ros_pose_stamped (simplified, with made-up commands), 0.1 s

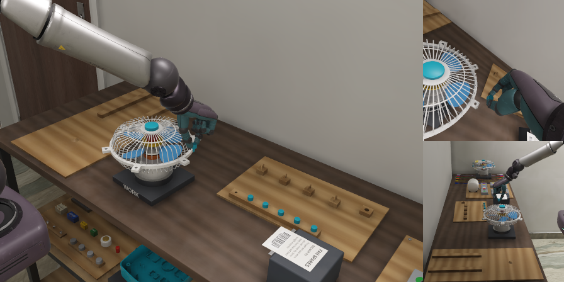R 501 -173 180, 0 -1 -100, 100 -6 0, 2, tips 15 35 124, 16 59 125, 7 45 62, -10 42 56, -22 42 51. Base. Camera -213 -782 751, 68 52 -52, 63 -78 3
pose: {position: {x: 0.5013, y: -0.1732, z: 0.1803}, orientation: {x: 0.727, y: 0.687, z: -0.001, w: 0.003}}
gripper: {position: 0.0022}
thumb: {thumb_x: 0.0151, thumb_y: 0.0347, thumb_z: 0.1243}
index: {index_x: 0.0157, index_y: 0.0586, index_z: 0.1254}
middle: {middle_x: 0.0066, middle_y: 0.0453, middle_z: 0.0623}
ring: {ring_x: -0.0098, ring_y: 0.0421, ring_z: 0.0561}
little: {little_x: -0.0219, little_y: 0.0417, little_z: 0.0513}
base: {forward: 0.0000, left: 0.0000, turn_left: 0.000}

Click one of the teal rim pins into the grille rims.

pose: {position: {x: 0.4865, y: -0.1571, z: 0.1723}, orientation: {x: 0.727, y: 0.687, z: -0.003, w: 0.000}}
gripper: {position: 0.0006}
thumb: {thumb_x: 0.0160, thumb_y: 0.0494, thumb_z: 0.1191}
index: {index_x: 0.0178, index_y: 0.0445, index_z: 0.1203}
middle: {middle_x: 0.0066, middle_y: 0.0453, middle_z: 0.0622}
ring: {ring_x: -0.0099, ring_y: 0.0422, ring_z: 0.0559}
little: {little_x: -0.0214, little_y: 0.0411, little_z: 0.0518}
base: {forward: 0.0000, left: 0.0001, turn_left: 0.000}
